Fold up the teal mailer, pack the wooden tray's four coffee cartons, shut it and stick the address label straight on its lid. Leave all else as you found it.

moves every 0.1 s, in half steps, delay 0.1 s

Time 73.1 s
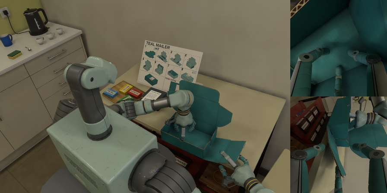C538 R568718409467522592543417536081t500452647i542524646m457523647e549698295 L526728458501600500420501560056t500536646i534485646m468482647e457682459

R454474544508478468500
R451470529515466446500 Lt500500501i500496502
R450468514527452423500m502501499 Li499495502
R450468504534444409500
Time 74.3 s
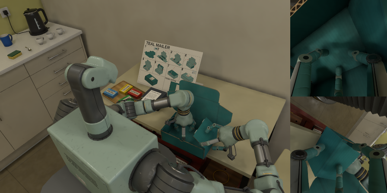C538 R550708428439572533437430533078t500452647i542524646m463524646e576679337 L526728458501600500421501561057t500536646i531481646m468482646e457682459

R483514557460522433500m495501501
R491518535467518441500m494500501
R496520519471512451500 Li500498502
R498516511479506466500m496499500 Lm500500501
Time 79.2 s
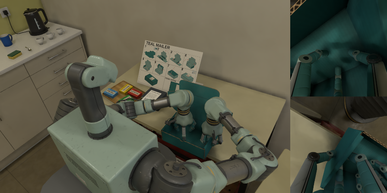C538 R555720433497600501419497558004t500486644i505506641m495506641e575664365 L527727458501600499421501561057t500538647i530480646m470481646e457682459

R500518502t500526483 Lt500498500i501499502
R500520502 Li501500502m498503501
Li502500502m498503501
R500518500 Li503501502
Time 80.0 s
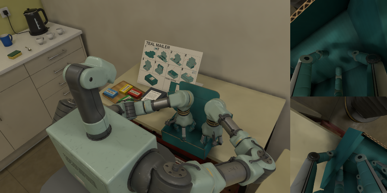C538 R555721433498600502419497558004t500487644i505506641m495506641e574667365 L526728458501600500420501560055t500536647i528479646m468482647e457682459

R500514500t500517491i483488487m516488488 Li506503502
R498510500t500504498i495497498m504497498 Li507503502
R498504500t500499500i501500500m499500500 Li507504502
R498498500t500498500i502501500m498501500 Li508504502m500501501
R498484502t500497500i502501500m498501500 Li508505502m500500501
R500462502t500495501i506503501m495502501 Lm499499501
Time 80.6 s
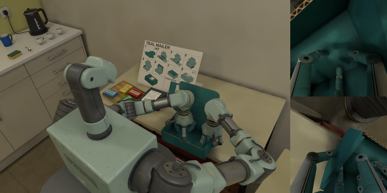C538 R555722433498600501419497558008t500485644i507508642m493508642e574667365 L527728458500600500420500560055t500536646i530480646m469484646e458682459

R503438504t500483501i518508503m483508503 Li507505502
R505416503t500483502i525511503m475511504 Lm498498501
R511408502t500487501i518507502m481508503 Li507506502
R521428494497500496500i509504502m491504502 Lm498497501
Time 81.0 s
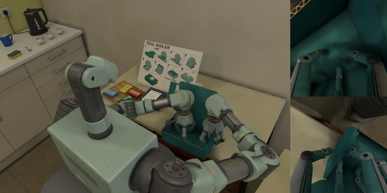C538 R555714434498600502419497558039t500470646i522514645m479514645e577661366 L527728458500600500420500560055t500536646i530480646m470484646e457682459

R528460486495500495500i502501501 Li508506502
R522492487 Lm497496501
R511514494497500496500 Li507506501
R502528498 Lt500501500m497496501
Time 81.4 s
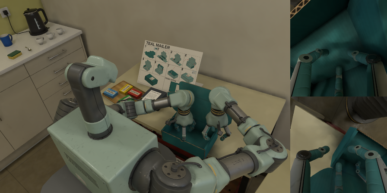C538 R559705432500600500419500558056t500465646i531518647m469518647e580653365 L527728458500600499420501560055t500535646i532482647m469484646e457682459

R498534500m499500500e487534499 Lm497496501
R498534500t500499500 Li504503502m497496502
R500532498 Li503502502m497495502
R500532498 Lt500502501
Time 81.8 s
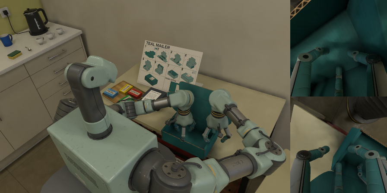C538 R560709432500600500418500558055t500465646i531518646m470518646e579657365 L526728458500600500420501560056t500535646i535485646m469483646e457682459

Ri500501502 Li502501502
Rm499502502 Lm499495501
Ri499502503 Lm499494501
Ri499503503m498503503 Lt500503500i501500502
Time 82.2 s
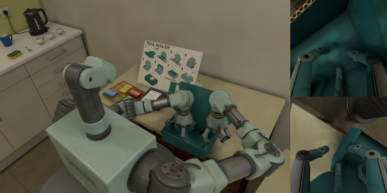C538 R559709432499600501418499558055t500464646i532516645m470516645e579657365 L526727458501600500420501560056t500535647i535486647m468483647e457682459

R501528496t500497500i502505503m495505503 Li500499502
R503502493t500489501i510510503m486510503
R506464489t500489501i513512503m483512503 Li500498502
R510438488498502498500t500492500i515512502m481512502 L492504502m500496501
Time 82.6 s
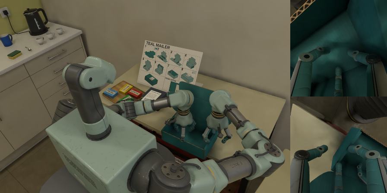C538 R560709432500600500418499558064t500457647i533520646m468520646e579657365 L526728458501600499420501560057t500536647i535487647m468481647e457682459

R512424489502502502500i509506500m488507500 L492484500i499496501
R518428488505502505500i500498499m500499499 L504474497512518498500i498496501m500498501
R521438485507502507500i497496499m505496499 L525468491523546491500i498495501
R527444484510502510500 L549472490534570487500t500499500i497497499m501503499e530512469
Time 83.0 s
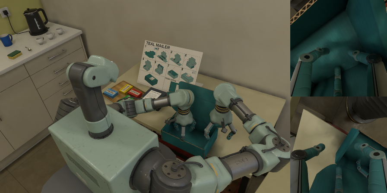C538 R563698430498600501419498559087t500452647i544527647m454528647e582649363 L527726459500600502423499564060t500537647i533484648m468478647e457681461

R531450483513502512500 L567482496540582486500i498499499m501504499e535518462
R536456486513502516500i499499500m502499500 L571492516532568489500e536508468
R538460488515504515500 L570496541519542494500e539488482
R537462492515504515500 L564496564507520496500
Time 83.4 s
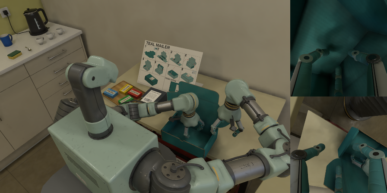C538 R569689428490599510421486559081t500452647i542524647m458525647e587646355 L539723460513597519456488589056t500536647i531482647m469482647e463682455

R537462492515504515500 L563496577
R540458494513502516500 L559496576502504498500
R542456497513502514500e505500483 L551494567
R550454504513502514500 L525476540
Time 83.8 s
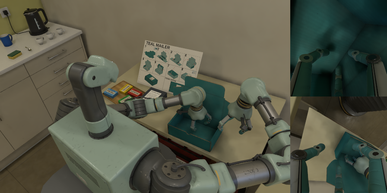C538 R575684427483597517423476559081t500452647i542524647m458524647e588646350 L549723471514597519459488591056t500536647i531482647m469482647e470677455

R555456511513504514500 L493448507
R562456516513504516500 L465422479
R563456520513504514500 L448410464
R564456522513504514500 L434412467496490501500
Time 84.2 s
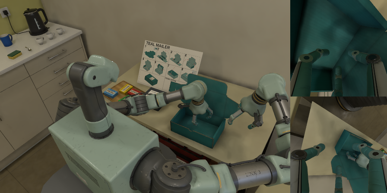C538 R584677429475594525427465558081t500452647i542524647m458524647e589644348 L549715473514597520460488591056t500536647i531482647m469482647e472673457

R560460522513502512500 L423420475490476502500
R553466522510502510500 L411434492484464503500
R544472517510502508500 L399448506480458504500e432442577
R527480513 L386466521481464506500e411442582
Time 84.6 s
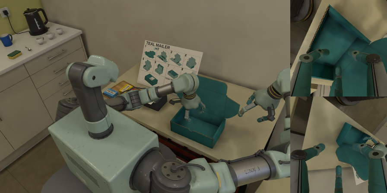C538 R595671433469590531430456557081t500452647i542524647m458524647e588641351 L537703469512598517448492585056t500536647i531482647m469482647e465670464

R511488506 L374480534483476508500e395456573
L360494545487488507500e379480556
L351502557489494506500e366496542
L340508566491498506500e353506530
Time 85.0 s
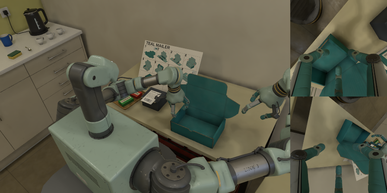C538 R597669434467589533431454556081t500452647i542524647m458524647e588640353 L516700475507599510438497578056t500536647i531482647m469482647e448662477

L331512574491498506500e347506519
L328514576493498506500e347504509
L329514580493498506500e348504497
L333514579495498505500e359500488
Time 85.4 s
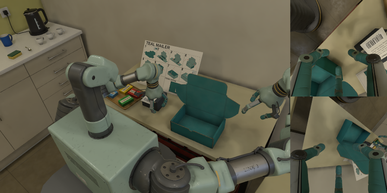C538 R597669434468589533431454556081t500452647i542524647m458524647e588640353 L489702487504600505437499577056t500536647i531482647m469482647e422663481

L338514576495500505500e372496482
L349514572495500505500e387494478
L362512565e407494476
L383510557497498505500
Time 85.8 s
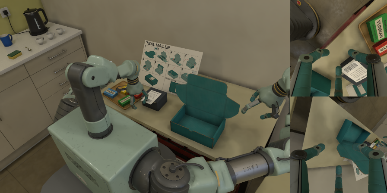C538 R597669434468589533431454556081t500452647i542524647m458524647e588640353 L463705500501600502436500577056t500536647i531482647m469482647e399662479

L403508546
L433504530
L462502516
hold
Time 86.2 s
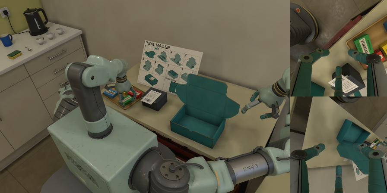C538 R597669434468589533431454556081t500452647i542524647m458524647e588640354 L448707508500600500436500577056t500536647i531482647m469482647e387661475

hold
L502496498500500500500
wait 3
R501498496 L499496494
R503496493
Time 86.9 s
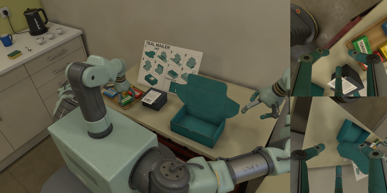C538 R597669434468589533431454556081t500452647i542524647m458524647e588640354 L447707509500600500436500577056t500536647i531482647m469482647e386660475

hold
L499496496
R499498496
hold
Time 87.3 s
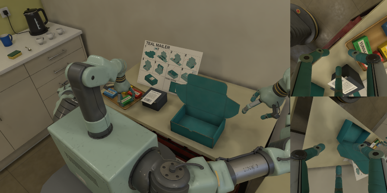C538 R597669434468589533431454556081t500452647i542524647m458524647e588640353 L447707508500600500436500577056t500536647i531482647m469482647e386660475

hold
B501501500
B507508499
B518520496
B527531494
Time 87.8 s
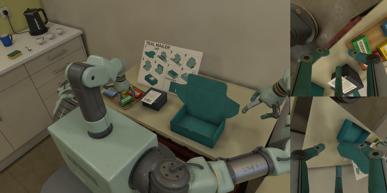C538 R598669434468588534431454556081t500452647i542524647m458524647e588640354 L447706510500600501436499577056t500536647i531482647m469482647e386660476

B530534494
B526529496
B515517498
hold
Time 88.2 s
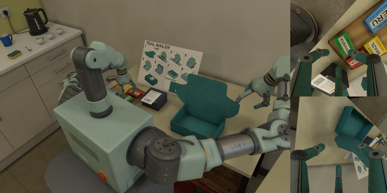C538 R596670453468589533432455558081t500452647i542524647m458524647e586640369 L447708529500600499437501578056t500536647i531482647m469482647e386661494

hold
hold
hold
hold
